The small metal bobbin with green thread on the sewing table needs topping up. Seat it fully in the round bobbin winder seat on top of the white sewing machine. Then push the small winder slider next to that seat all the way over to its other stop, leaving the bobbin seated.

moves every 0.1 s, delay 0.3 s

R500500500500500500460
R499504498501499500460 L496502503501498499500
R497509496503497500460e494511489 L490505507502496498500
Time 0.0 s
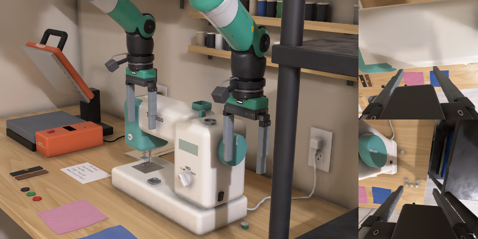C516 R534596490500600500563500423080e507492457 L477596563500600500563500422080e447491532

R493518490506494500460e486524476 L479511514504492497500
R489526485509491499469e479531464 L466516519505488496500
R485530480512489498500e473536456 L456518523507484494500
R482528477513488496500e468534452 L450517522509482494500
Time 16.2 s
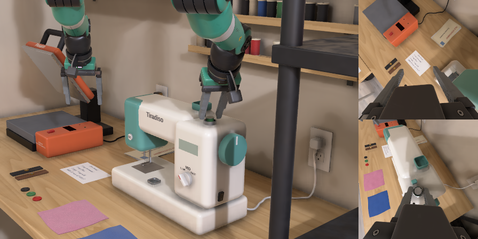C516 R519581534489581558598500519029e509505446 L432592607497591540600502503080e439508528

hold
R499500503
hold
R499500503
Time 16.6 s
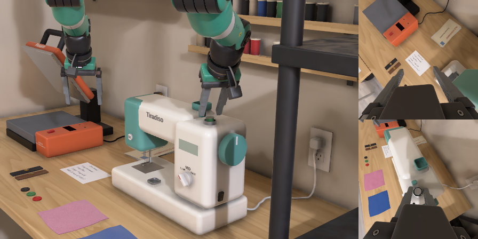C516 R519580534489581558598500519029e509505446 L432592607497591540600502503080e439508528

hold
hold
hold
hold
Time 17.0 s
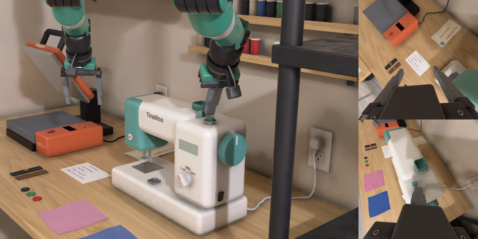C516 R519580535489581558598500519000e509505446 L432592607497591540600502503080e439508528

R499500501
R498500503500500501500
R497500505
R496500505
R495500505
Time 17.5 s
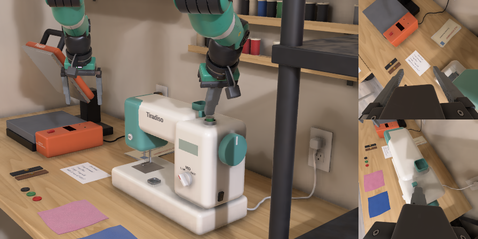C516 R518580536489581558598500519000e510505446 L432592607497591540600502503080e439508528

R495500505
R495500506
R495500506
R495500506
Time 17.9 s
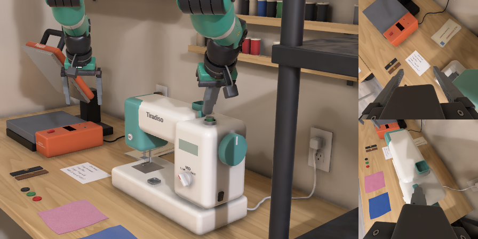C516 R517580537488581558598500519000e511505447 L432592607497591540600502503080e439508528

R495500506
R496500505
R497500504
R497500504
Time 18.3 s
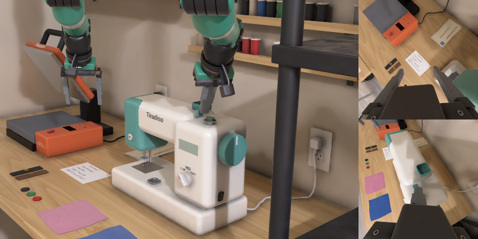C516 R515580539488581558598500519000e512506449 L432592607497591540600502503080e439508528

R497500504
R500500500500500500500
hold
R500500500
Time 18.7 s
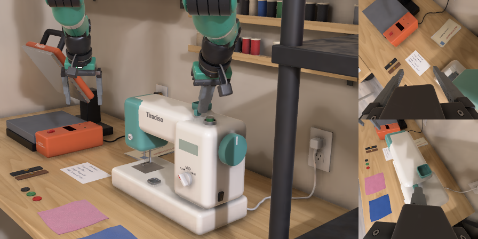C516 R515580540489581557598500519000e513506449 L432592607497591540600502503080e439508528

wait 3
R500499500
R502496497
R505491493501500500540
R508480491506500501540
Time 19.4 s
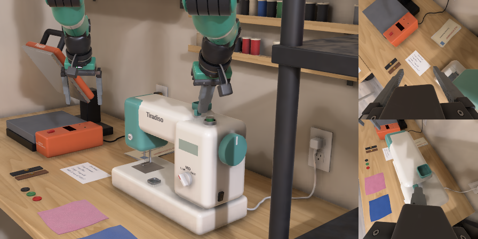C516 R515580540489581557598500519000e513506449 L432592607497591540600502503080e439508528

R509469490511500502540
R509459492514500503540
R507454494514500503540
R505460496511500502540
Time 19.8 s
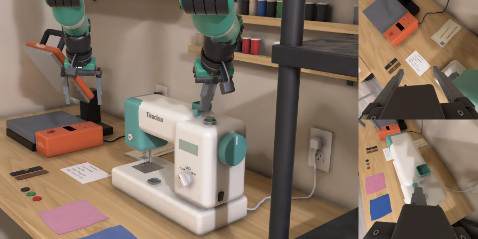C516 R516576538488579560598500519005e509504444 L432592607497591540600502503080e439508528

R504470497508500501539
R502483499
hold
hold
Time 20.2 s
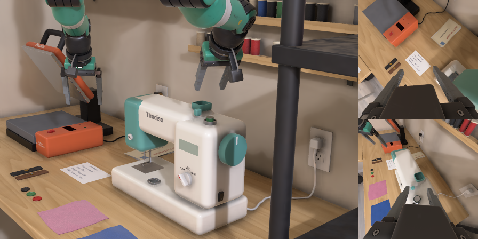C516 R519562535486569571598500519062e501502439 L432592607497591540600502503080e439508528

hold
hold
hold
hold
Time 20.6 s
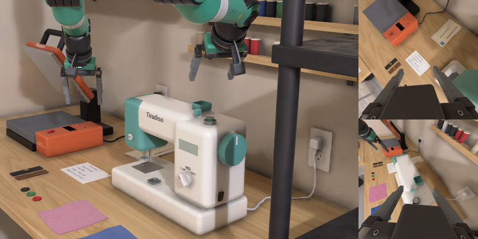C516 R519559535486567572598500519080e500501439 L432592607497591540600502503080e439508528

hold
hold
hold
hold
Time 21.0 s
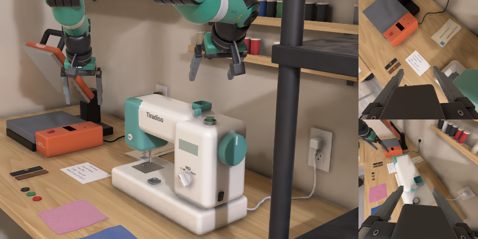C516 R519559535486567573598500519080e500501439 L432592607497591540600502503080e439508528

hold
hold
hold
hold
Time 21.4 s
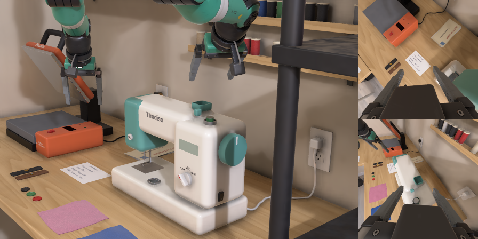C516 R519559535486567573598500519080e500501439 L432592607497591540600502503080e439508528

done
